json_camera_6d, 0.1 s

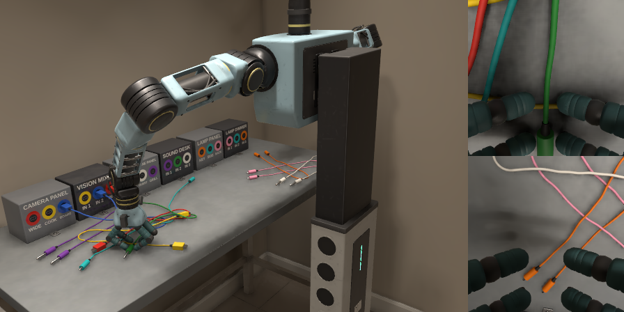R 217 -117 1814, 4 94 33, -42 32 -85, 24, tips 19 -20 109, 19 20 109, -19 20 109, -19 -20 109. L -276 258 1256, 4 94 33, 99 1 -16, 15, tips 19 15 109, 19 -16 109, -19 -16 109, -19 16 109. Base. Camera 641, -4 -94 -33
{"right": {"position": [0.217, -0.117, 1.814], "rotation": [0.905, 0.107, -0.412, -0.424, 0.315, -0.849], "gripper": 0.024, "thumb": [0.019, -0.020, 0.109], "index": [0.019, 0.020, 0.109], "middle": [-0.019, 0.020, 0.109], "ring": [-0.019, -0.020, 0.109]}, "left": {"position": [-0.276, 0.258, 1.256], "rotation": [0.151, -0.330, 0.932, 0.987, 0.008, -0.157], "gripper": 0.015, "thumb": [0.019, 0.015, 0.109], "index": [0.019, -0.016, 0.109], "middle": [-0.019, -0.016, 0.109], "ring": [-0.019, 0.016, 0.109]}, "base": [0.000, 0.000, 0.000]}

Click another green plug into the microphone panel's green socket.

{"right": {"position": [0.217, -0.116, 1.815], "rotation": [0.905, 0.106, -0.413, -0.424, 0.314, -0.849], "gripper": 0.024, "thumb": [0.019, -0.020, 0.109], "index": [0.019, 0.020, 0.109], "middle": [-0.019, 0.020, 0.109], "ring": [-0.019, -0.020, 0.109]}, "left": {"position": [-0.275, 0.260, 1.256], "rotation": [0.152, -0.330, 0.932, 0.988, 0.011, -0.157], "gripper": 0.006, "thumb": [0.019, 0.010, 0.109], "index": [0.019, -0.011, 0.109], "middle": [-0.019, -0.011, 0.109], "ring": [-0.019, 0.011, 0.109]}, "base": [0.000, 0.000, 0.000]}
